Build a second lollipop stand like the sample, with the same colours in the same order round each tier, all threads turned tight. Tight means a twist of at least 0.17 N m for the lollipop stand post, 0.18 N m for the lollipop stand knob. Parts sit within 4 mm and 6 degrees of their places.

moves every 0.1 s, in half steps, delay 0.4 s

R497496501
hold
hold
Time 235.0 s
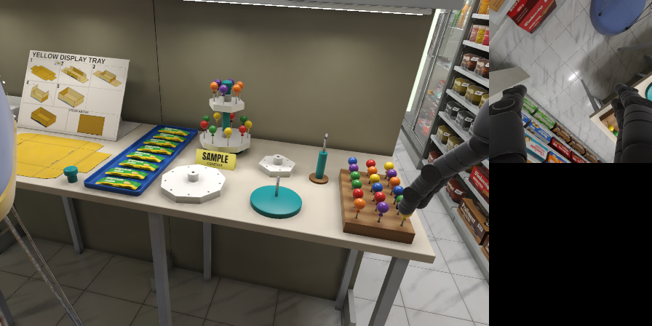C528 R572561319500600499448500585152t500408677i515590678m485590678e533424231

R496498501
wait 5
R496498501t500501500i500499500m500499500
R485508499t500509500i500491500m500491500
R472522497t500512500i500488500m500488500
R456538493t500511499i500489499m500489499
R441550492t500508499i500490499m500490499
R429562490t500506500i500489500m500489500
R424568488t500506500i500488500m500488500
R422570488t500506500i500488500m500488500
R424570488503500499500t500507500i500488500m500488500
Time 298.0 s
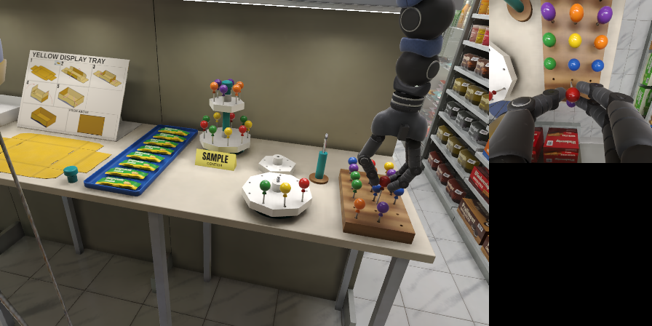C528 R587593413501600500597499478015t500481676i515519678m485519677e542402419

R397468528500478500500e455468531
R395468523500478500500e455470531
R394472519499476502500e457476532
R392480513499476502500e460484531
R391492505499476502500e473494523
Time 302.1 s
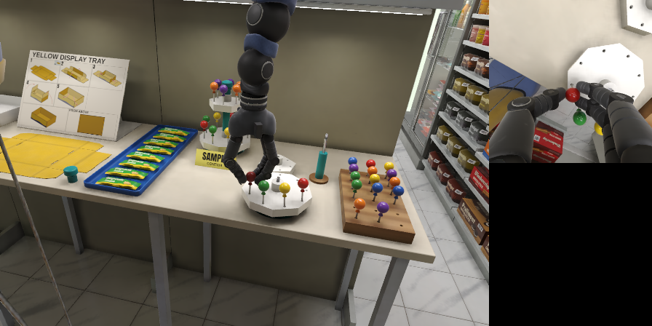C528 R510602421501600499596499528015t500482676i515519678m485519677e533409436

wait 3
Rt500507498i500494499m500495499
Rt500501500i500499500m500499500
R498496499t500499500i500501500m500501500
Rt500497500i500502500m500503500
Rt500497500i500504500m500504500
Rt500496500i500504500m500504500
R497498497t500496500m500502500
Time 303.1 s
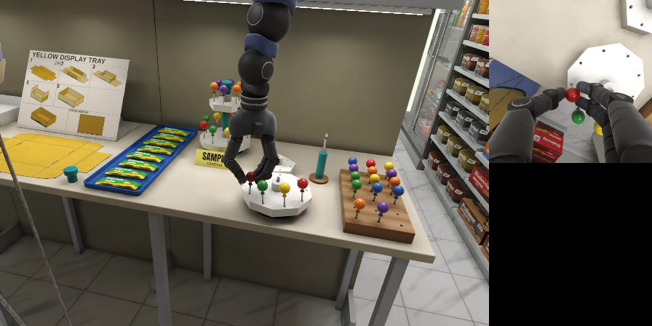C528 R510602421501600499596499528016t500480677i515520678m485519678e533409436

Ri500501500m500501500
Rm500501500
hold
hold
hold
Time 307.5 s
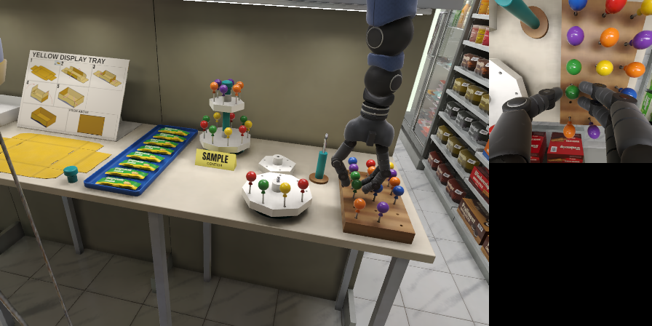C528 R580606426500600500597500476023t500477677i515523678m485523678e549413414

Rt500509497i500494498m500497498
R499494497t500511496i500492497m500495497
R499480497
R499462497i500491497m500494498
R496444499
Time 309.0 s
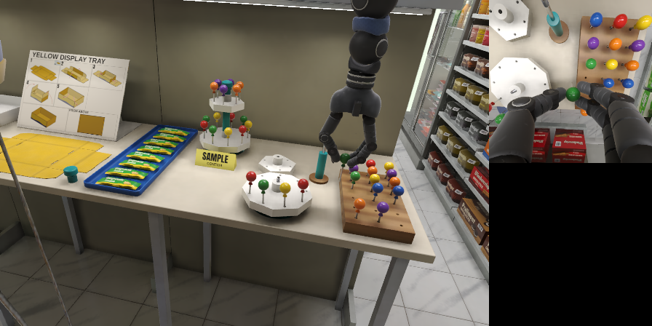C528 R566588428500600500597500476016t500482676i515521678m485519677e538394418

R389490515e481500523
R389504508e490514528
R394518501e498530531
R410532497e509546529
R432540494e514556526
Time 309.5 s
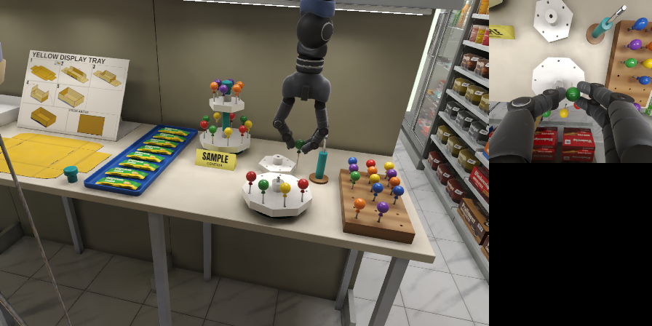C528 R537583433501600500597499476016t500482676i515521678m485519677e530386423

R460538493t500509497e517552519
R482528496t500508497
R493516496
R495508496
hold
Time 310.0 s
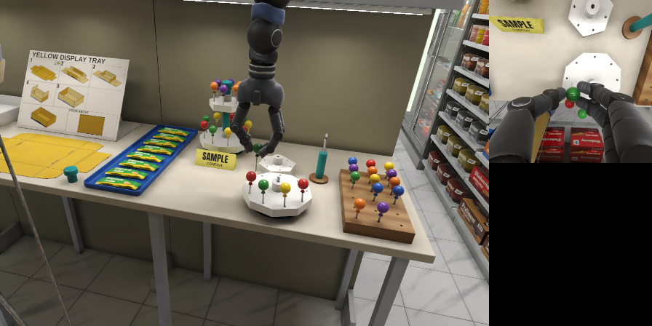C528 R513589434501600500597499476016t500482676i515521678m485519677e528394431

R498498499
hold
hold
R499498497
hold
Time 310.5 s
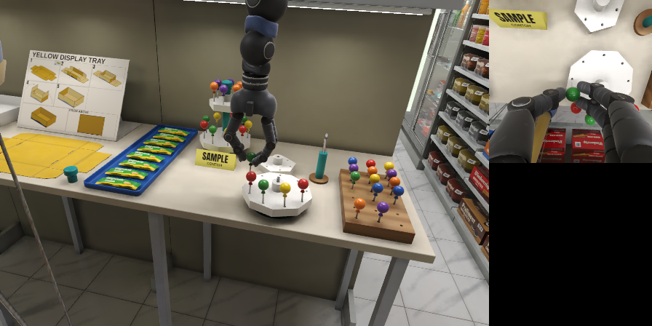C528 R510594434500600500597500477016t500482676i515521678m485519677e530399433

R499498497
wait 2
R500500500
R501504503
R501506503
R501506503
R500506500
R498508499
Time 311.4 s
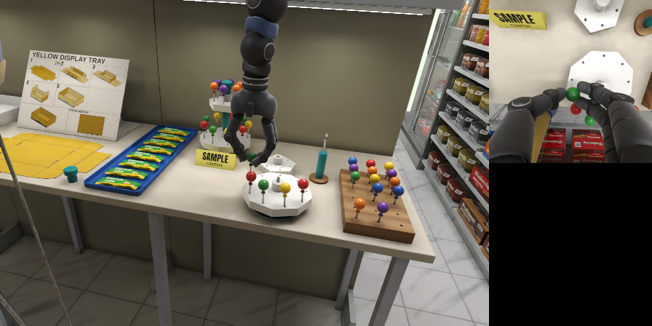C528 R510595435500600500597500477016t500482676i515521678m485519677e531400433

R496508499
R499508497
R499506497
R499506497
R498508499
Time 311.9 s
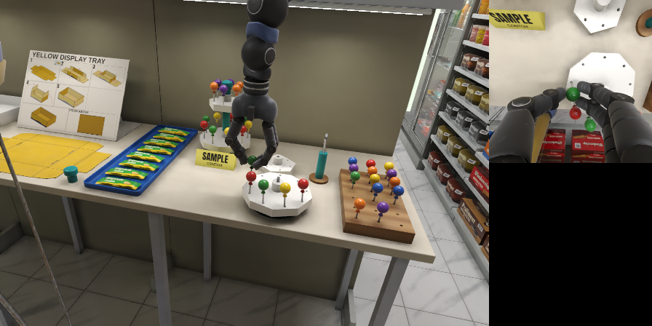C528 R511598435500600500597500477016t500482676i515521678m485519677e532402434

R496508499
R496508499e504516508
R496506499
hold
R499500497
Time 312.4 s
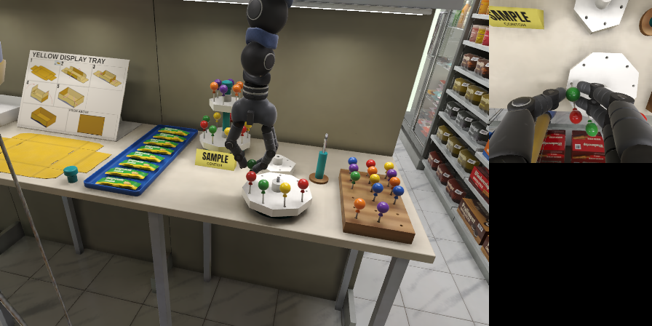C528 R511600435500600500597500477016t500482676i515521678m485519677e533405434

R499498497
hold
hold
hold
Rt500505499i500494499m500496499
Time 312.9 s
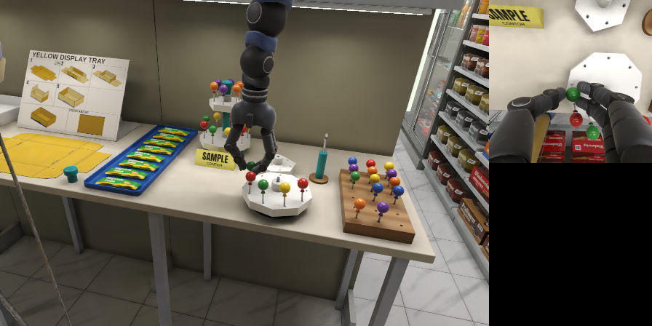C528 R510602435500600500597500477016t500482676i515521678m485519677e533407435

Rt500501500i500499500m500499500
Rt500499500i500501500m500501500
Rt500498500i500502500m500503500
Rt500497500i500504500m500504500
Rt500496500i500504500m500504500
Rt500495500i500502500m500502500
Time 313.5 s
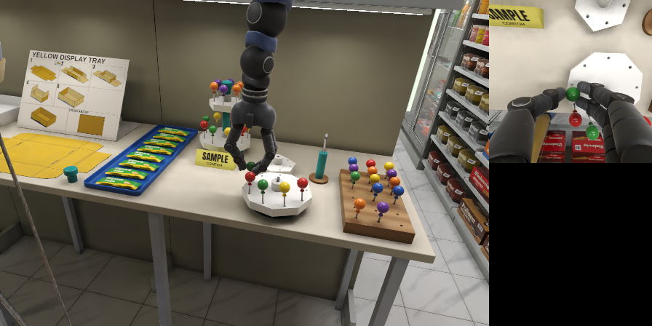C528 R510602435500600500597500477017t500481677i515521678m485520678e533407435

hold
hold
hold
hold
R499496497
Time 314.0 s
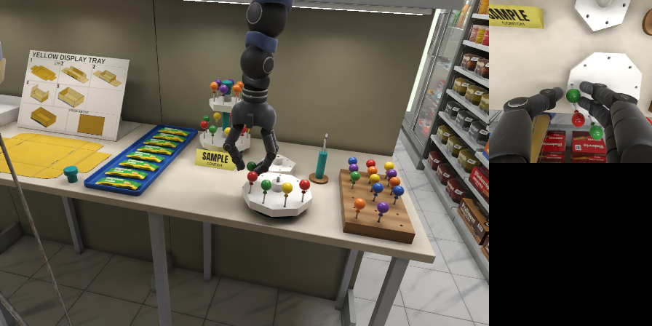C528 R510602435500600500597500477027t500475677i515525678m485524678e533407435

R499490497
R499476497
R499458497
R503444499e481450489
R515442501500506500500e482446483
R535456502500520500500e499460472
R559472508502536501500e515478463
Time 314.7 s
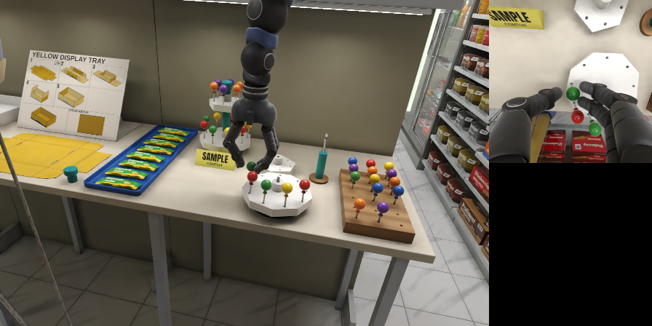C528 R511599435500600500597500477028t500474677i515525678m485524678e533405434

R575490509502552501500e529496459
R582498509501560503500e536506457
R580498508501564503500e536510457
R573496510504564501500e534510457
R567494508504564501500e533512459
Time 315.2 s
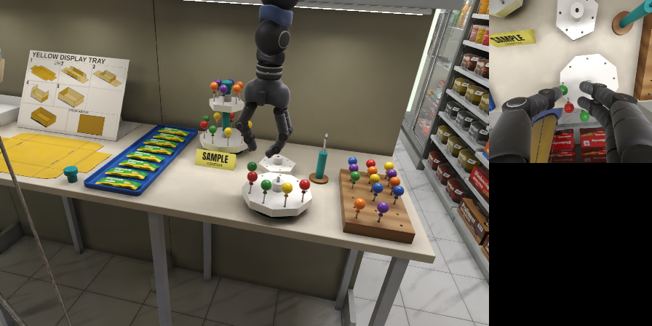C528 R520588437500600501591501459028t500474677i515525678m485524678e531393428

R565494508502564501500
R563496507501564503500
R561498506503562503500
R559498506503562503500
R561498506501564503500e528524467
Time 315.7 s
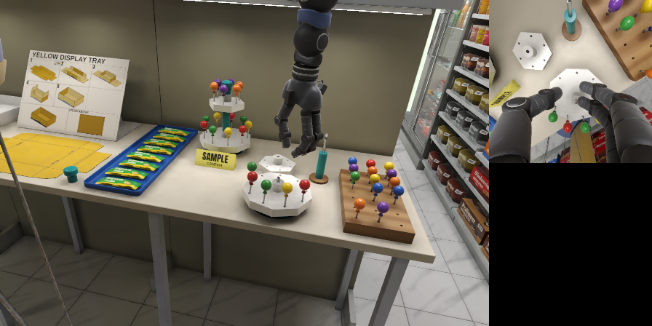C528 R540588440499600504552504415028t500474677i515525678m485524678e539393416

R559500508501564504500e527526469
R557500507502564505500e528528467
R557498507502564505500
R559498506502564505500
R561498508502562505500
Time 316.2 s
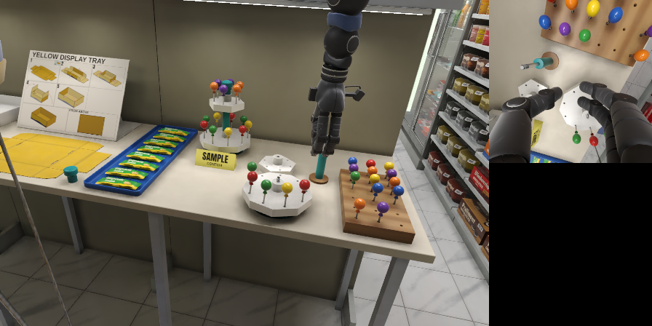C528 R557588442498600506495506400028t500474677i515525678m485524678e546396405

R558500509502562507500
R561500508500564506500
R560502510500564506500
R563502509502564507500
R564504509502564507500
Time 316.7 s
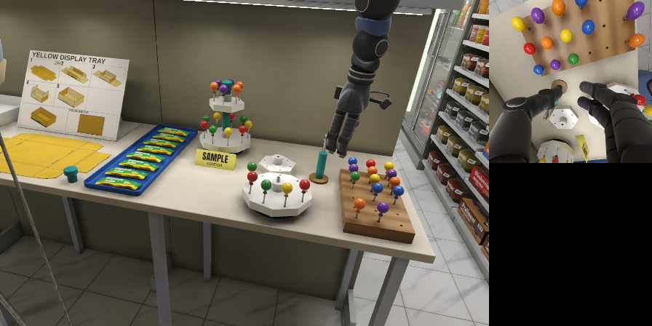C528 R573589445497600509440506420028t500474677i515525678m485524678e553401396

R568504511502562507500e523550483
R571504510500562506500
R578502512499564508500
R578504512501560509500
R577512510502550507500
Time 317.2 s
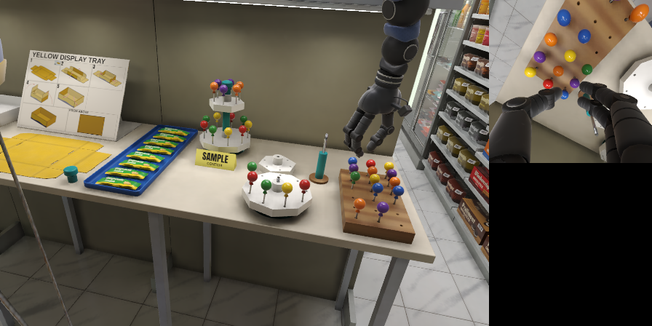C528 R592591448496599512404499473028t500474677i515525678m485524678e560411386

R563520509501536504500
R537526504500518500500
R515524501
R503514499
R499504497
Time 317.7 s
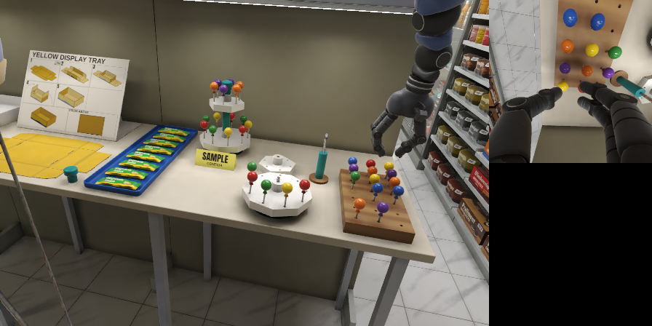C528 R612595452495599514403492521028t500474677i515525678m485524678e564424382

R499500497
hold
hold
R497506501
R495516502
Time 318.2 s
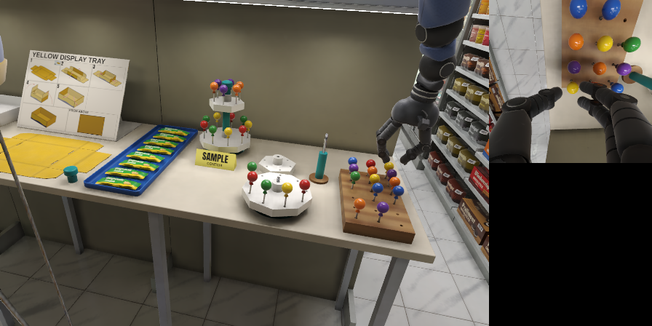C528 R615599452496599514403493524028t500474677i515525678m485524678e565429383

R495522502
R497522503
R496522501
R496520499t500505500i500495500m500497501
R499510497t500506500i500494500m500496501
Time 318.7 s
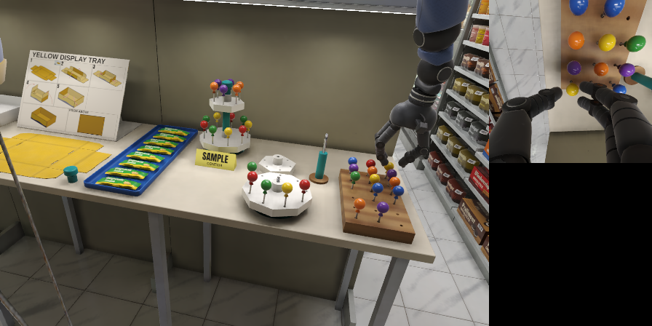C528 R615602453496599514403493523028t500474677i515525678m485524678e566431383

R499502497t500506500i500494500m500495500
Rt500502499i500499499m500498499
Rt500505498i500497499m500496499
Rt500509496i500493497m500493497
Rt500513495i500490497m500490497
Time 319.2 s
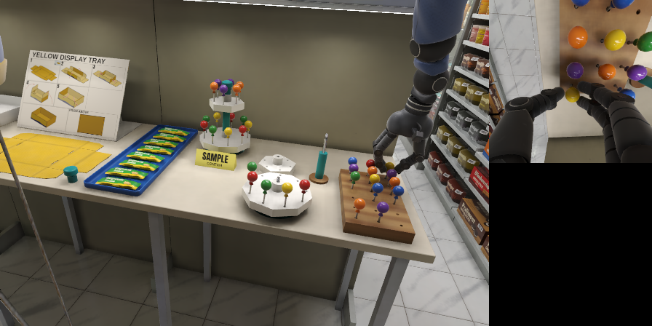C528 R614607453496599514403493523020t500478677i515521678m485521679e567437383

hold
hold
hold
hold
hold
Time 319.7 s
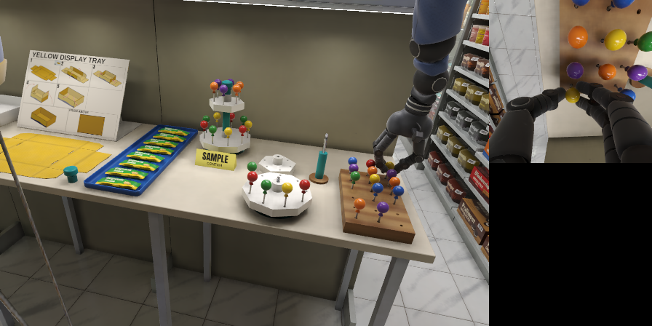C528 R614607453496599514403493523015t500481676i515518677m485519678e567437383

R497478497
R497458497
R499442497
R495436496
R479424493500502500500
R460418486
R436422482499504502500
R414436479499504502500
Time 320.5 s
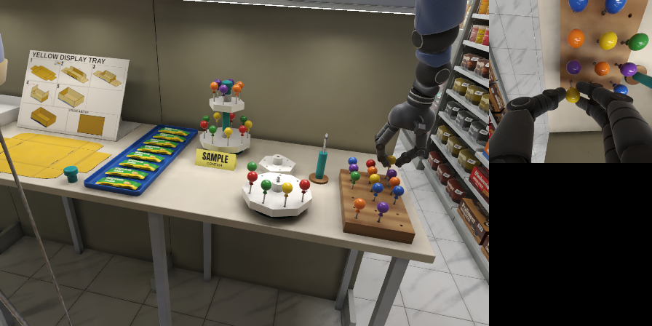C528 R614601453496599514403493523015t500481676i515518678m485519678e566431383

R400456483499504502500e484448490
R395476487499506502500e489468496
R391494492499506502500e494484498
R389502496499506502500
R388506493501506503500
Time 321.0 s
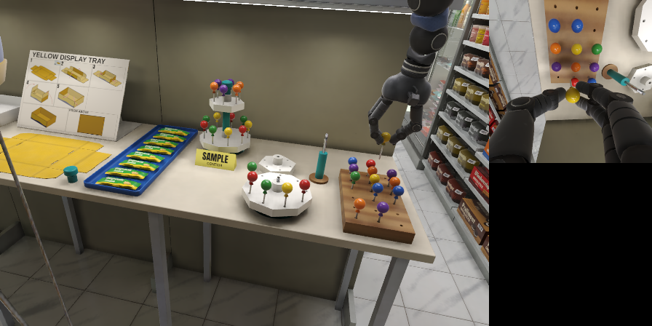C528 R602582450497599515404493526015t500481676i515518678m485519678e561409379

R389508491501506503500
R389510489499506502500
R391512492499506502500
R390516494499506502500
R390518494499506502500e510534514
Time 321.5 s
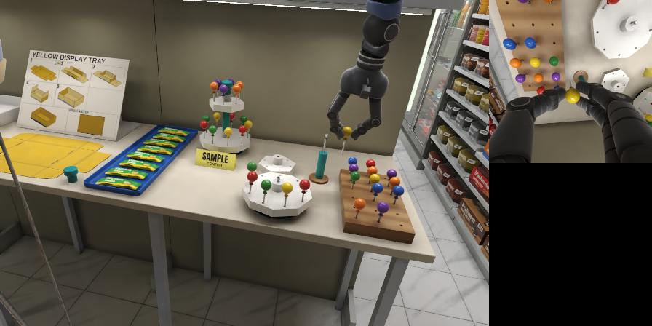C528 R573581448498599515405493532015t500481676i515518678m485519678e558401377

R390514494500506500500
R392510495500504500500
R403516492499504502500
R422524492
R451528496
